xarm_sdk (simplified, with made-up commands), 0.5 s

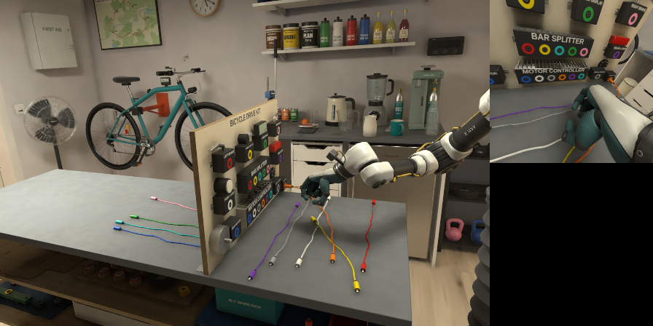R 427 -479 104, 43 8 -90, 31 -95 7, 11, tips 17 28 106, 18 66 108, 7 43 74, -10 40 66, -21 39 60. Base. Camera 854 476 560, -22 -93 -29, -97 24 -5
arm.set_servo_cartesian([427.0, -479.1, 104.0, 175.8, -25.6, 19.9])
arm.set_gripper_position(102)
arm.move_thumb(17.3, 28.2, 106.5)
arm.move_index(17.5, 66.2, 107.8)
arm.move_middle(6.6, 43.1, 73.7)
arm.move_ring(-9.9, 40.1, 65.9)
arm.move_little(-21.1, 39.4, 59.7)
base.move(0.0, 0.0, 0.0)

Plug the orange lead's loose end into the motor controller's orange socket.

arm.set_servo_cartesian([414.4, -406.9, 79.7, 178.7, -27.0, 39.5])
arm.set_gripper_position(104)
arm.move_thumb(17.2, 27.3, 106.5)
arm.move_index(17.5, 65.6, 107.7)
arm.move_middle(6.6, 43.2, 73.5)
arm.move_ring(-10.0, 40.0, 65.8)
arm.move_little(-21.5, 39.5, 59.1)
